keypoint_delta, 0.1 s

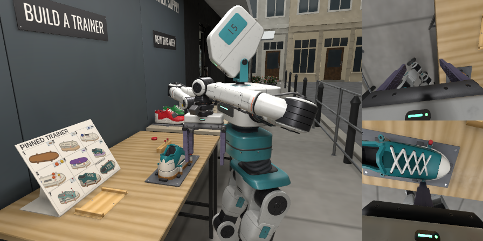R 38 450 1208, -1 100 0, 30 0 95, 0. L 73 334 807, 0 100 -1, -95 0 30, 115. Base. Camera 526, -1 23 97, 100 3 0

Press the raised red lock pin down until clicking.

R499517500501500496503500505 L498500500500501500500500500 B500500500
